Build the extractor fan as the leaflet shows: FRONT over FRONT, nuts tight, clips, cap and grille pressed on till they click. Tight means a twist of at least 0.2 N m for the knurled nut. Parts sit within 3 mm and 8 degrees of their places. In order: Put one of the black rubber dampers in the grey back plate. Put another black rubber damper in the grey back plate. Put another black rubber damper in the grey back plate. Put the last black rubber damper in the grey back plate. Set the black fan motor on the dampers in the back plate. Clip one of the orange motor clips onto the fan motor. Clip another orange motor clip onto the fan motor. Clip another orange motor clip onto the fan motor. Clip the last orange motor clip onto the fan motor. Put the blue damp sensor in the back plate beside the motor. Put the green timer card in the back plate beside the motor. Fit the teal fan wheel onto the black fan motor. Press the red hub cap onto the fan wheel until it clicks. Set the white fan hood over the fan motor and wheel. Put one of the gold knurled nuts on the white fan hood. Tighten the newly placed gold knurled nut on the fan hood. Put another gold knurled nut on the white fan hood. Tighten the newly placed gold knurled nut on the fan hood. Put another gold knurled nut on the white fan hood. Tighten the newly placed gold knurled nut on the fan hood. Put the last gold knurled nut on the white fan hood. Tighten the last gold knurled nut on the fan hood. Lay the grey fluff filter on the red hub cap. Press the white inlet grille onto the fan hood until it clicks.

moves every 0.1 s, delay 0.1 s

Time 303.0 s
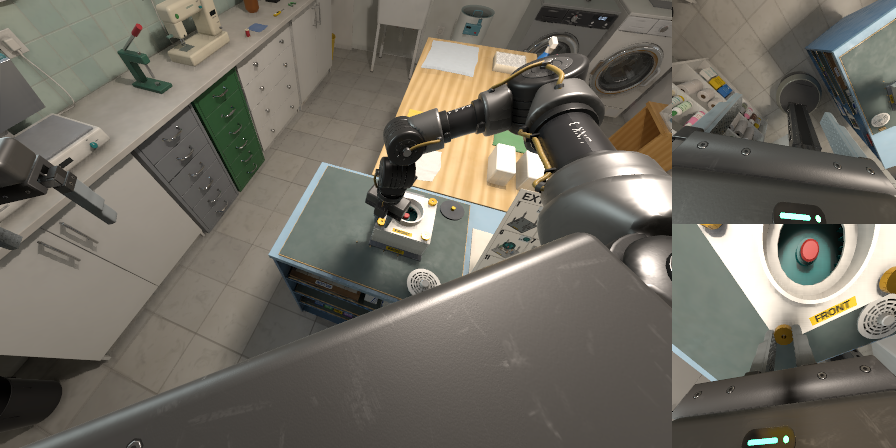C558 R537661347500600500573500432024e589561347 L404577294500600500595500532110e363503248 E480558

R501501499500563500500
R501501499500564500500e504507498
R501501499500564500500
R501501499500563500500e504506498
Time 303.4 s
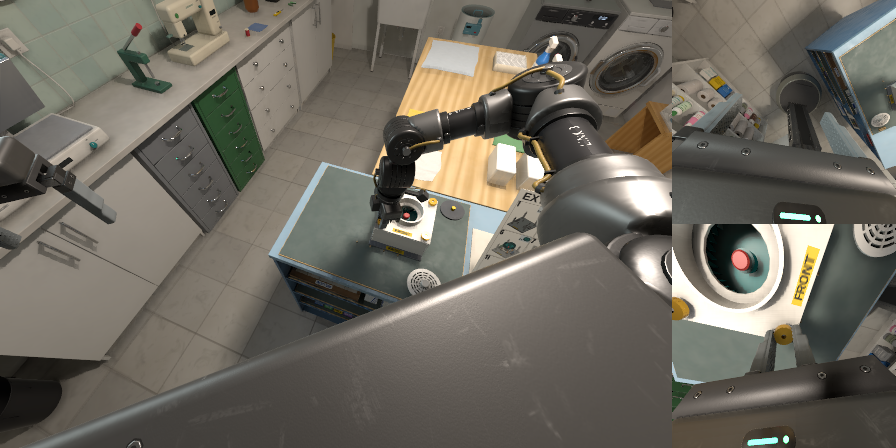C558 R537660347501600500500500400024e590564346 L404577294500600500595500532110e363503248 E480558

R501501499500563500500
R501501499500563500500e504506498
R501501499500564500500
R501501499500559500500e504505498
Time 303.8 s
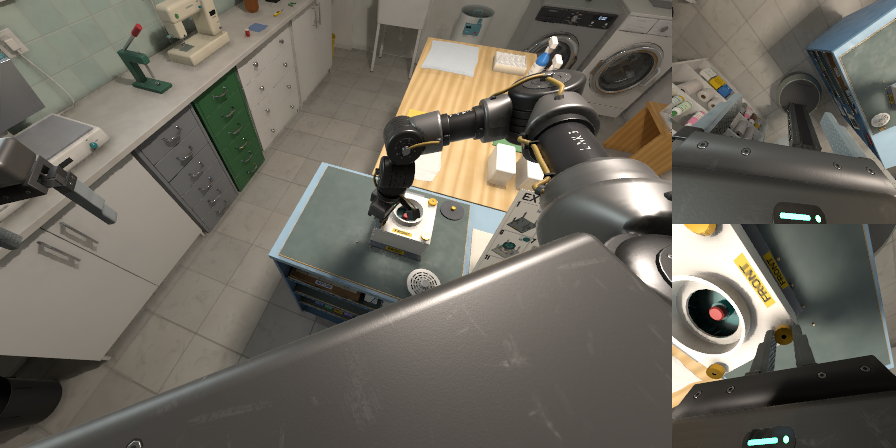C558 R537661347500600500427500432024e591566345 L404578294500600500595500532110e363503248 E480558

R501501499500540500500
R500501499500519500500
hold
hold
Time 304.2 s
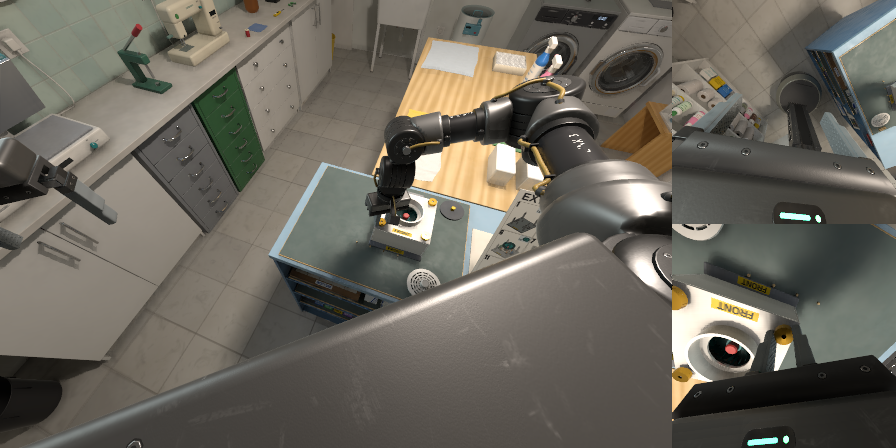C558 R537661347500600500402500481024e592568345 L404578294500600500595500532110e363503248 E480558

hold
R500501499500496500514
R500501499500488500509
R500501499500468500500
